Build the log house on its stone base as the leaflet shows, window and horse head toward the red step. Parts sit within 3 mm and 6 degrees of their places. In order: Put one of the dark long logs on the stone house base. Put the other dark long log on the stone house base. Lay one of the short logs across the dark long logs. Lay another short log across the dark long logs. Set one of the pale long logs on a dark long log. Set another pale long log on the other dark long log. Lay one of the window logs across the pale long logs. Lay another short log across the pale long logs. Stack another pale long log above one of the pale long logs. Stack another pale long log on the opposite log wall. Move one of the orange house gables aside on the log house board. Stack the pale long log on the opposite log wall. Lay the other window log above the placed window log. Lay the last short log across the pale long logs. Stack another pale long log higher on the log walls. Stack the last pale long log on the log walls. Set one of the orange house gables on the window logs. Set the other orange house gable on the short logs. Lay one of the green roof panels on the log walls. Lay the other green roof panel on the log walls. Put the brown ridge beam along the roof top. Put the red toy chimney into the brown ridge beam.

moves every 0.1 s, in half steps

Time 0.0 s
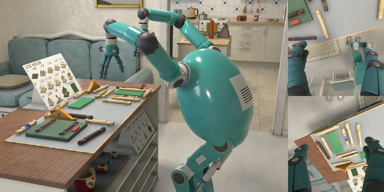C518 R498591759500600500442500418126t500425646i512574647m488574647e558547800 L458599663500600499558500581126t500575645i512426647m488426647e502553604

hold
R501492498e490512506 L500494500e495502496
R502476496e473526514 L501478498e486502489
R502460496502498501500e468524511 L501458498501500503500e478494485
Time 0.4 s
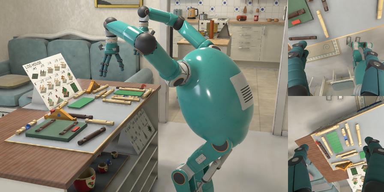C518 R499587759500600500442500418126t500425646i512574647m488574647e556550801 L459596663500600500558500581126t500575645i512426647m488426647e501553603

R504450497e470512501 L503446499e477486487
R504446497e475504492 L503446499e475484492
R501452498e481498489 L500452500500500500500e471488495
R497466501e490490489 L499464502e464498496
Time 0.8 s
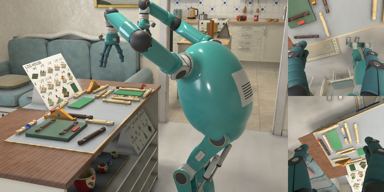C518 R499575758499600500442500418126t500425646i512574647m488574647e550551800 L459584663499600500558501581126t500575645i512426647m488426647e496550601

R496486503499500497500e501484494 L497482501499500497500e461508497
R496502503 L495500502e475508501
R496508503 Le490504502
L500504500498500499500
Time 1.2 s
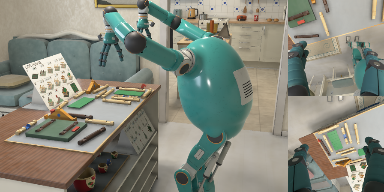C518 R498576759500600500442500418126t500425646i512574647m488574647e550550800 L458584663500600499558500581126t500575645i512426647m488426647e490552601

hold
L502498501
R500494500t500506500i500494500m500494500 L500496500500498500500t500494500i500506500m500506500
R500482500t500512500i500488500m500488500e505478494 L497494496500492500500t500488500i500512500m500512500
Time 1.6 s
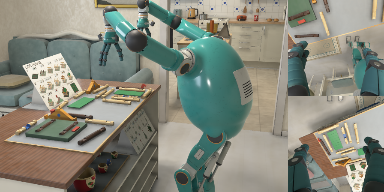C518 R498575759500600500442500418125t500428646i512570647m488570647e551549800 L458584663500600499557501582126t500572646i512429647m488429647e491550601

R505472507e519464498 L497494492502484501500t500488500i500512500m500512500e503504495
R523472527504500502500t500510499i500490499m500490499e540458515 L496502485502476501500t500490500i500511500m500511500e503504495
R544482548505500504500t500507500i500489500m500489500e563458535 L494508480500470500500t500493500i500511500m500511500e537468489
R561496567506502505500t500506500i500489500m500489500e588460552 L493516479500466500500t500495500i500511500m500511500
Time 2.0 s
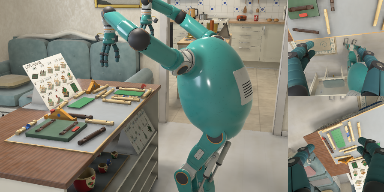C518 R505570766498600503442502418098t500441646i512556647m488556647e559541803 L457585659500600499540500592098t500559646i512444647m488444647e494548599

R571504579506502505500t500505500i500488500m500488500e603464554 L493518479500464500500t500495500i500511500m500511500
R573512584507500503500t500506500i500489500m500489500e610470549 L493520479500462500500t500494500i500511500m500511500
R571516583507500503500t500507500i500488500m500488500e607486545 L490522475500462500500t500493500i500511500m500511500
R574520582507500503500t500508500i500488500m500488500e600508546 L490524475500462500500t500492500i500511500m500511500
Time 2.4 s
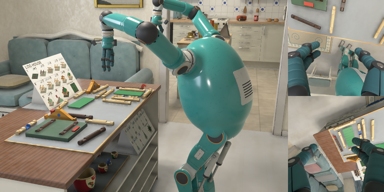C518 R520574784495599509442504419078t500448646i512543647m488543647e582535814 L455590654501600500513500599079t500552646i512457647m488457647e502541598

R574522582509500504500t500509500i500488500m500488500e595522543 L492522476499462502500t500491500i500512500m500512500e520490494
R572524581509500504500t500509500i500488500m500488500e594526536 L493524479499462502500t500491500i500512500m500512500e519492493
R572526581509500504500t500509500i500488500m500488500 L491526478500462500500t500491500i500512500m500512500
R571526579509500504500t500509500i500495500m500495500 L492526476500462500500t500491500i500511500m500511500
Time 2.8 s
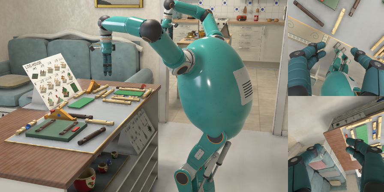C518 R536579802491598516442507419054t500458646i512529647m488529647e603541823 L453595649501600500484500599055t500542646i512470647m488470647e507539598

R571528579509500504500t500511500i500495500m500495500 L492526476500462500500t500489500i500506500m500506500
R571530579507500503500t500512500i500497500m500497500 L492526476500462500500t500488500i500505500m500505500
R568532580507500503500i500499500m500499500 L492528476500462500500t500488500
R568536580509500504500t500508498i500491498m500491498 L492528476500462500500t500495499i500506499m500506499
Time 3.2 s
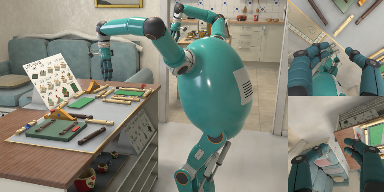C518 R551586819487597521441510420039t500470646i512526647m488526647e625549825 L451601644501600500456500590036t500529646i512476647m488476647e510536598

R568538575509500504500t500504500i500499500m500499500 L492528476500462500500i500501500m500501500
R558536564507500503500t500508498i500494499m500494499 L491528478499462502500t500497500
R545534550505500503500t500501501i500503501m500503501 L491530478499462502500t500496500
R530532534504500502500 L492530476500462500500
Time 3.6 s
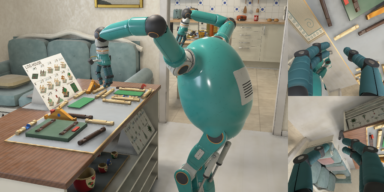C518 R563593832485595526441513420030t500476645i512523646m488523646e642555821 L450607639500600500433500574031t500526646i512477647m488477647e511535599

R517524519 L492528476500462500500
R507512508502500501500t500499500 L490528475500462500500
L489536472500466500500
L484556459500476500500
